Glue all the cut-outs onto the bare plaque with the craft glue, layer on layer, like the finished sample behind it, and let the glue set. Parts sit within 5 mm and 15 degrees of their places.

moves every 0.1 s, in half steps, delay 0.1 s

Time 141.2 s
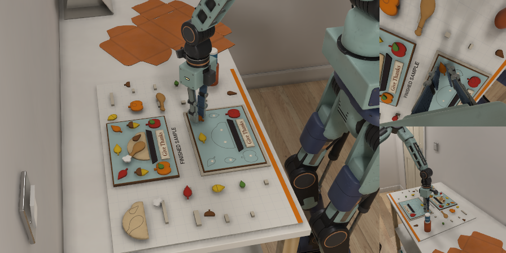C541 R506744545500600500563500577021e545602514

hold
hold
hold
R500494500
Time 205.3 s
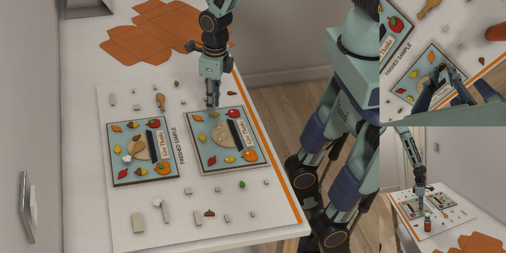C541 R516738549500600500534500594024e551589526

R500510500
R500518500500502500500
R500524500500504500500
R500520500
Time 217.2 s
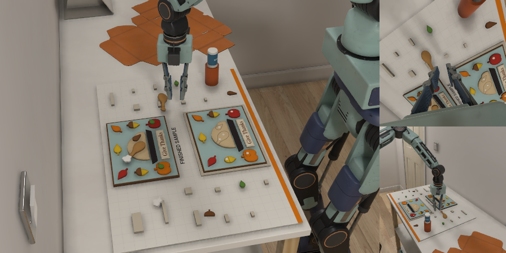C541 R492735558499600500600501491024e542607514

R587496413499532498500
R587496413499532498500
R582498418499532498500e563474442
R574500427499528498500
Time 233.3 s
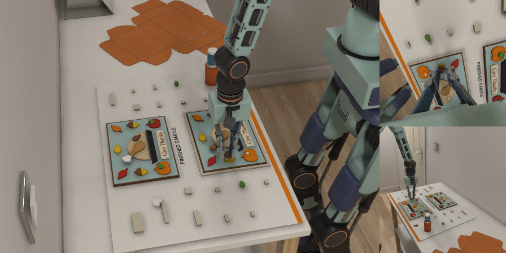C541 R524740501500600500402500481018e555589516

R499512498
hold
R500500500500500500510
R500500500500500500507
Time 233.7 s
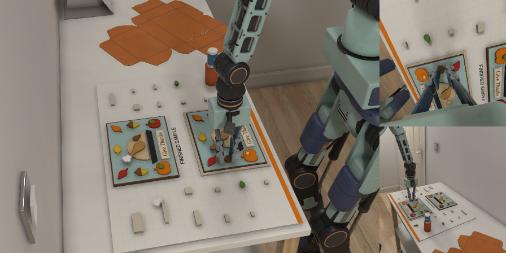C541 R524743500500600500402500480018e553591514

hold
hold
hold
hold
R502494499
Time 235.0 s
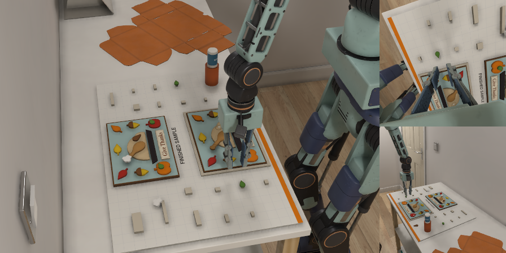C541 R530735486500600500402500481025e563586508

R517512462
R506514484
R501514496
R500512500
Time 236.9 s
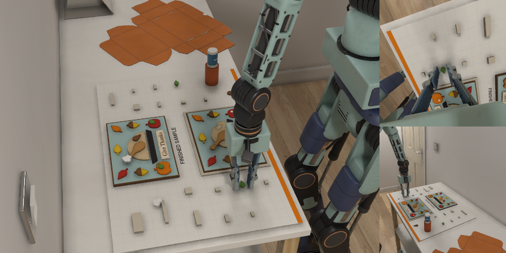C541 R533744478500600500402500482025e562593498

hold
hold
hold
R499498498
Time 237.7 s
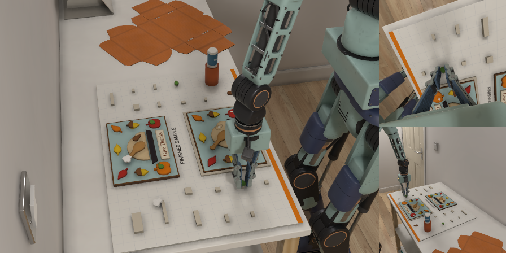C541 R533742478500600500402500482014e562592499

R506466523502488499500
R510478545500480500500
R515486573499468498500
R520492592499460498500
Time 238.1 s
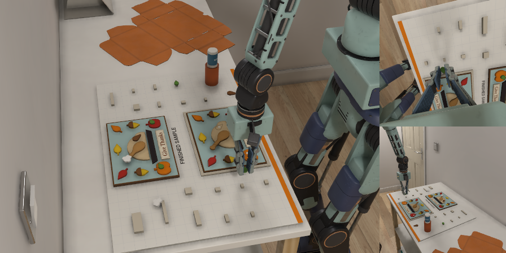C541 R535735485500600500404500471014e565586505

R518496590500460500500
R517500580500464500500
R512506555502474499500
R506512530502486499500
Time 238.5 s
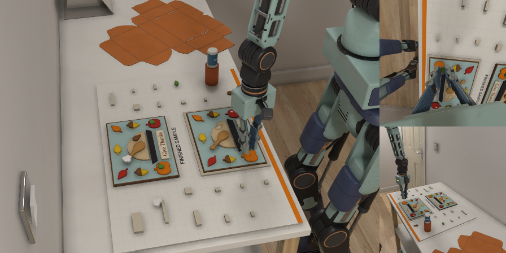C541 R539735503500600499416500445014e562581518

R503514510
R501514502
R500510500
hold
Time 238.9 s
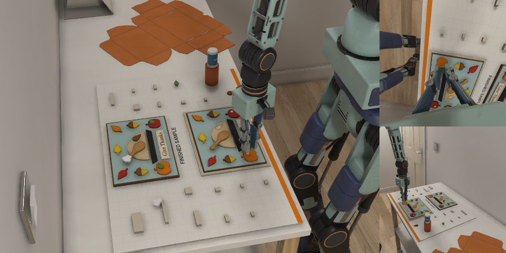C541 R539738505500600500419500442014e560583519

hold
R500500500
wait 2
R500504500
R500510500
R499518498500498500500
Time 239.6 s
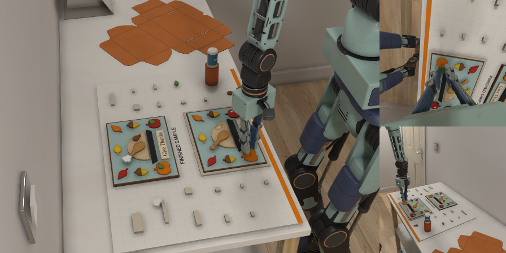C541 R539738505500600500419500442014e560583518

R501524498
R499520498
R499512498498498501500
hold
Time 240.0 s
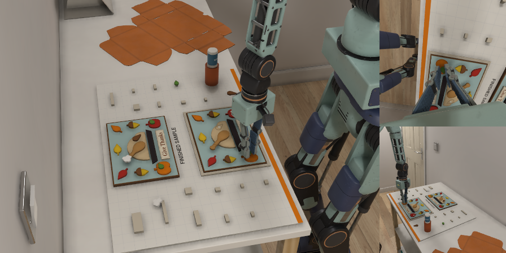C541 R539743505500600500419500441014e557587516

R500500500500500500510
R500500500500500500508
hold
R500502500500500500500
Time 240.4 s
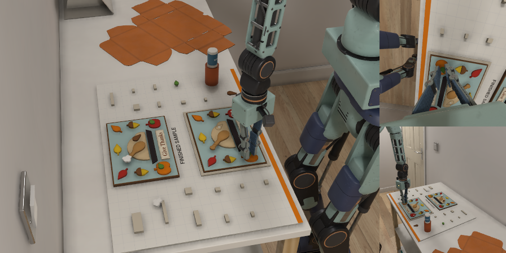C541 R540743505500600500420500441019e556587517

R500502500
hold
hold
R500494500
R500486500
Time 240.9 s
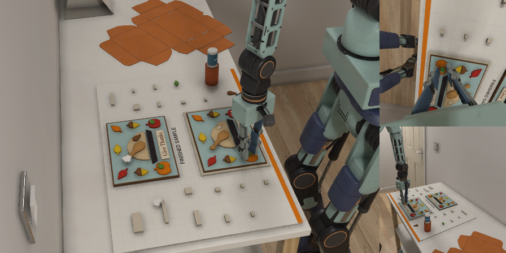C541 R539743505500600500420500441022e557587516

R499472504
R499464513500504500500
R498472533500512500500
R497486559500520500521
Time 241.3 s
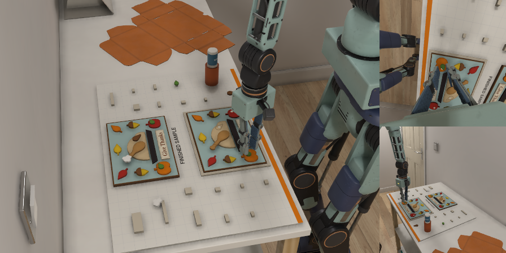C541 R539738506500600500419500442022e560583520

R492496589500528500500
R489498608500534500500
R489500617500536500500
R492500618502536499500
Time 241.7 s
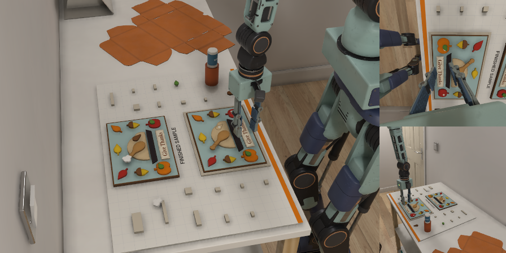C541 R538736524500600499409499459043e559580532

R492500618502538499500e497500575
R490500618500538500500e500502577
R490500618500538500500e504504578
R489500617502536499500
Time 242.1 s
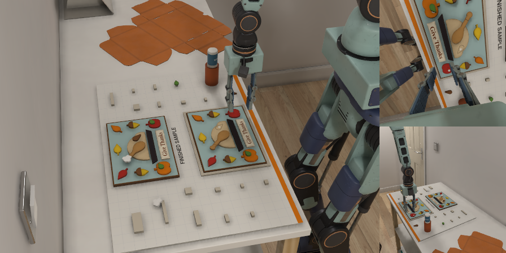C541 R536736550500600499401500486043e558580550

R491502606502534499500
R492502589502528499500
R494508562502520499500
R497512534500512500500
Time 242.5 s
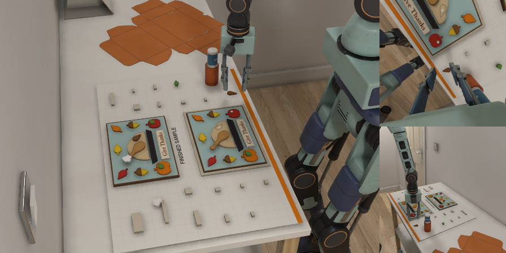C541 R534736573500600500401500511043e560582566

R497514513
R499514504
R500510500
R499506498
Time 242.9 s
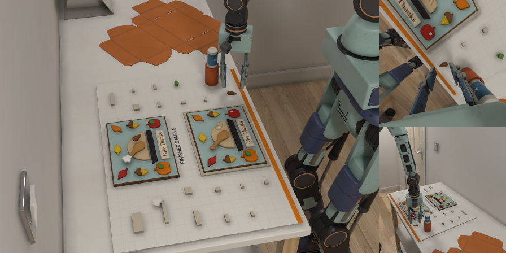C541 R533739578500600499401500516043e558584570

hold
R500500500
hold
hold
R500504500
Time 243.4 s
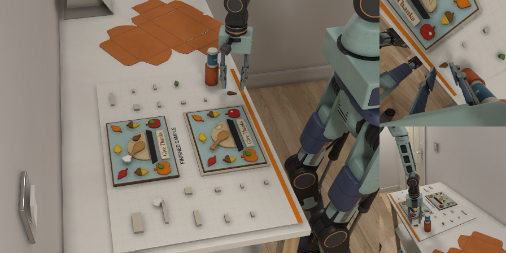C541 R533740578500600499401500516043e558585570

R500512500500498500500
R499522502502494499500
R497530503502494499500
R498524501500494500500
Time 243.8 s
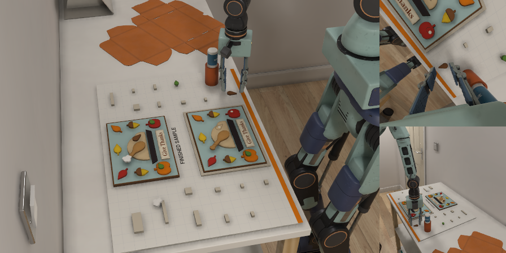C541 R533743578500600500401500514043e556587570

R500514500
R500506500
hold
hold
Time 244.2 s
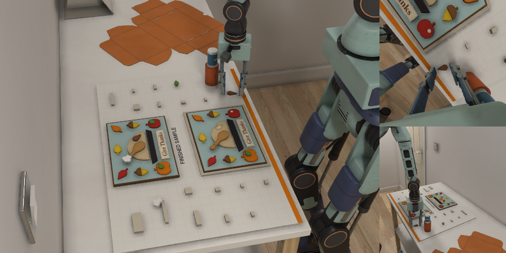C541 R533746578500600500401500512043e553590571

R500500500500500500481
hold
hold
hold
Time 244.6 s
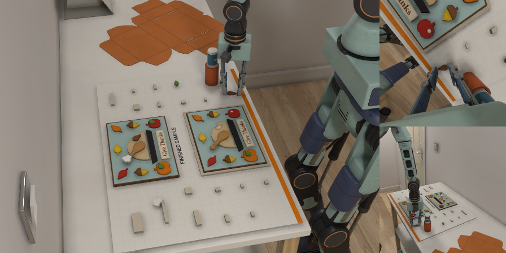C541 R533746578500600500401500512030e553590571

hold
R500494500
R500484500
R499466498
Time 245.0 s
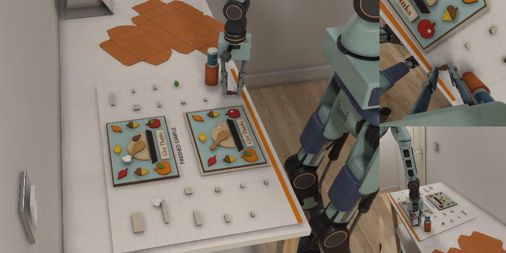C541 R533745578500600500401500512030e554590571

R498454494500496500500
R496458478500486500500
R489472457500472500500
R479486427500452500500
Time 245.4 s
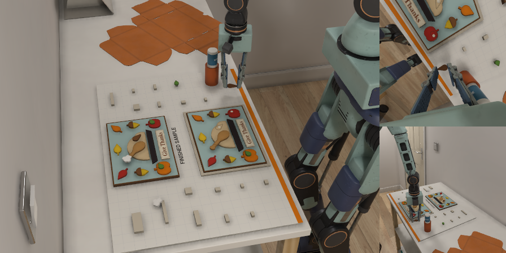C541 R532736575500600500400500504030e559583568

R473494404500436500500
R469496390500426500500
R468496386500424500500
R470496394498430501500
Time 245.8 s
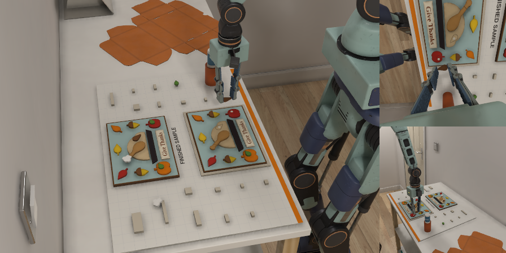C541 R526735553500600501410500456030e557582557

R473498406498438501500
R483506434498456501500
R488512462498476501500
R496514485498490501500
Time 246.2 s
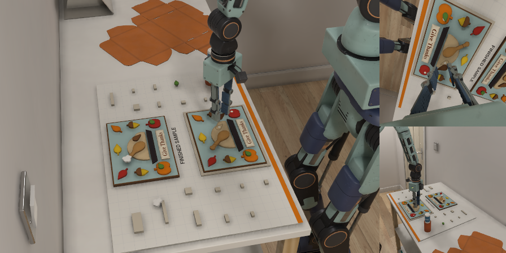C541 R521735535500600500435500424030e554583548

R499514496
R501510502500500500500
R499506502
hold
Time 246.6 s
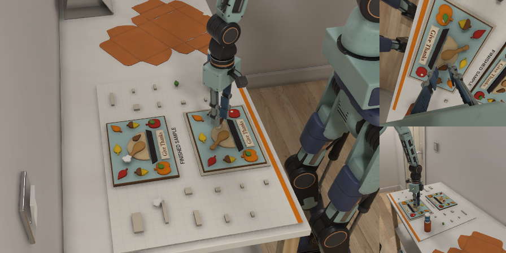C541 R521738535500600500437500423030e552586547

hold
hold
R500504500
R500508500
R500518500500498500500
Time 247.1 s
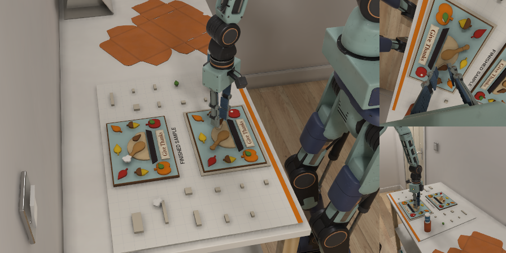C541 R521738535500600500436500423030e551586547

R500522500
R500520500
R500512500
hold
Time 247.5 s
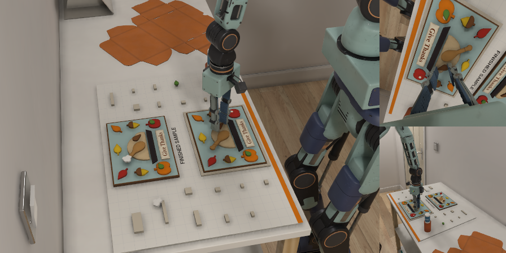C541 R521743535500600500437500422030e549589546

R498500501500500500510
R498500501500500500507
hold
hold
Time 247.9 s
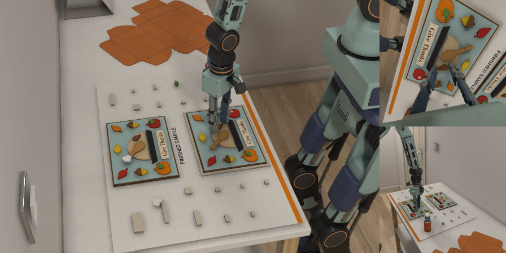C541 R521743535500600500437500422037e548589546

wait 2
R500494500
R500484500e511488493
R499472504e518480499
R495466512500504500500e522476513
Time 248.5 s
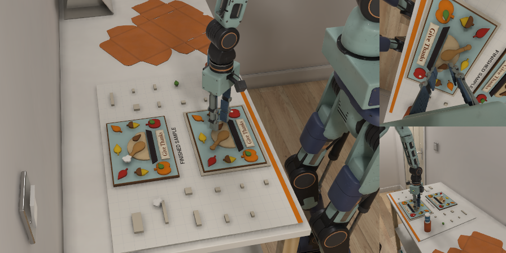C541 R520740535500600500437500422037e549588545

R482474534500516500500e516486529
R467486554500526500490e504500540
R452494579500536500500
R444498593500542500500
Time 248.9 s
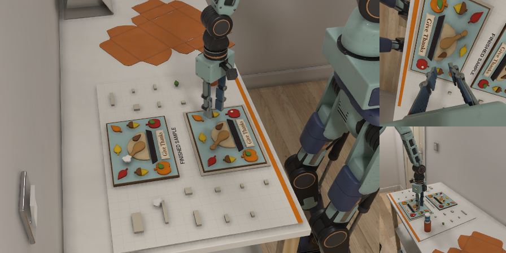C541 R515735544500600500427500432034e553585551

R440500603500546500500
R440498603500548500500
R440498603500548500500
R438498603502546499500
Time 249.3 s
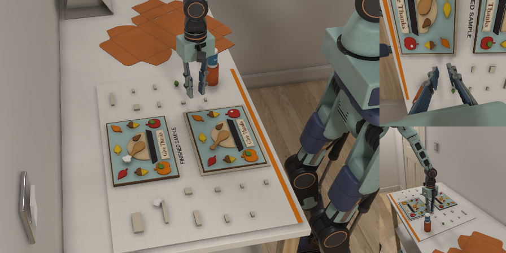C541 R502735566500600500408500462027e551590563

R444500593502542499500
R452502579501536502500
R467506556501526502500
R482512534502514501500
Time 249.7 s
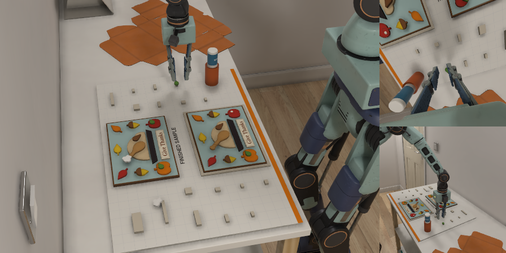C541 R491735585500600499400500491027e548598572

R490516511502506501500
R496514501
R500510500
hold
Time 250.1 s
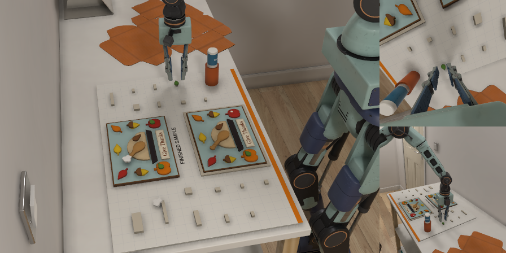C541 R490738588500600500400500495027e546601573

hold
hold
R500506500
R500512500500502500500
R500520500500504500500
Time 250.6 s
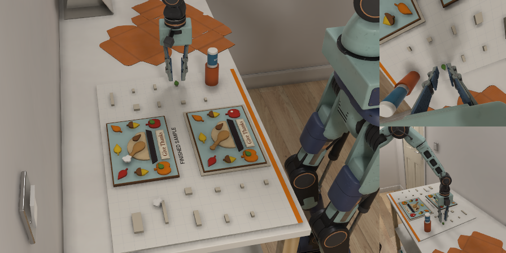C541 R490739588500600500400500495027e545602573

R498524501500506500500
R499522502
R501514502
R501506502
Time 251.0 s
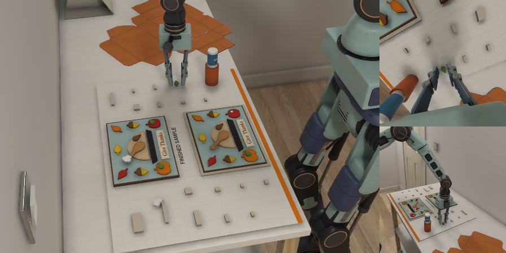C541 R490744588500600500400500498027e543605574

hold
R500500500
hold
R500500500500502500482
hold
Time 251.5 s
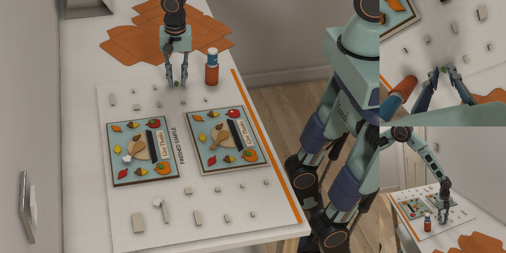C541 R490745588500600500400500498027e543606574

hold
hold
hold
hold
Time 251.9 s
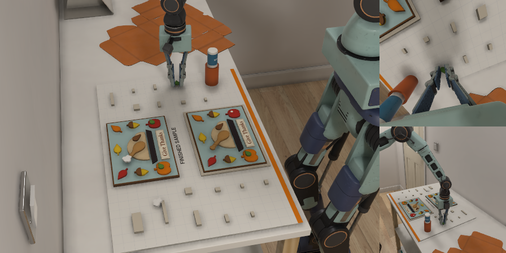C541 R490745588500600500400500499014e543606574

R500498500500500500495
R500492500
R500484500
R501470498500498500500
R507460494
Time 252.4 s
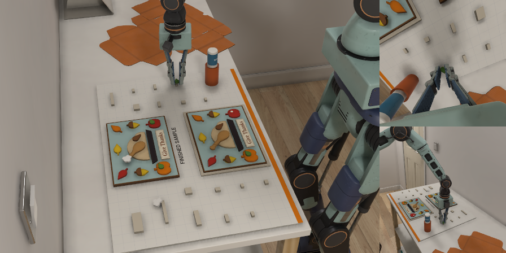C541 R490742588500600500400500499014e544604574

R520466482500494500500
R537480468498490501500
R557490448500482500500
R573494433499478498500e524454465
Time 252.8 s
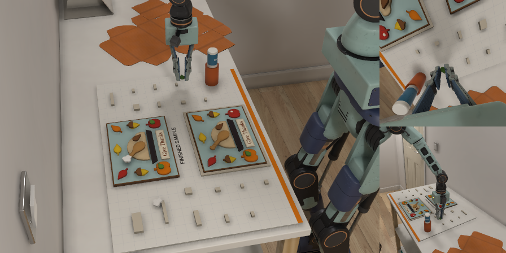C541 R495736583499600500400499493014e548597572

R583496424499476498500
R587496421499474498500
R587496421499474498500
R587498423499474498500
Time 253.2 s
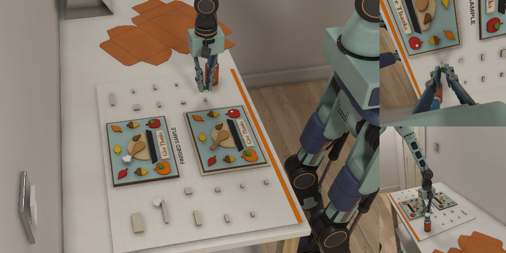C541 R514735566500600500403500474014e554587564

R579500432499478498500
R565500441499482498500
R544506462499486498500
R525512479498492499500
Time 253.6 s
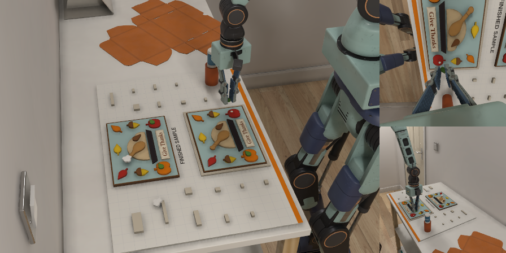C541 R529735552500600501409500459014e558581554

R508516492
R501514498500500500500
R500510500
hold
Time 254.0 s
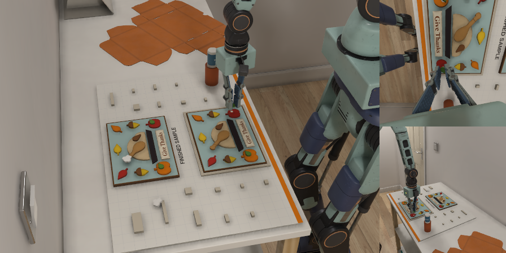C541 R531738550500600500410500457014e556582553

R498502501
hold
R500500500
hold
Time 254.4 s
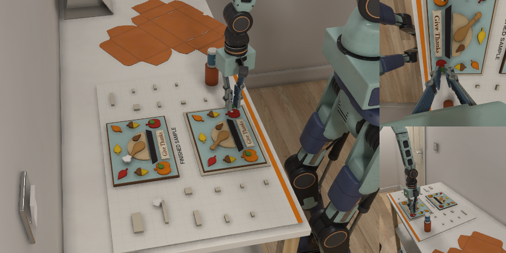C541 R531738550500600500410500457014e555583552

hold
hold
R500504500
R500510500
R498518501500498500500
